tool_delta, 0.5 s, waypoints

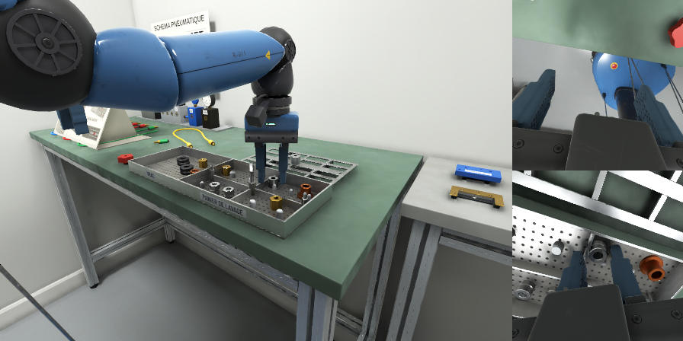R 28 194 470, 0 100 0, 99 0 -16, 31. L -479 125 667, 0 100 0, 77 0 -63, 94. Base. Camera 224, -1 36 93, 100 2 0

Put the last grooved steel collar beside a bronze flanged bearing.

R501500500500500500469 L500500500500500500500 B500500500
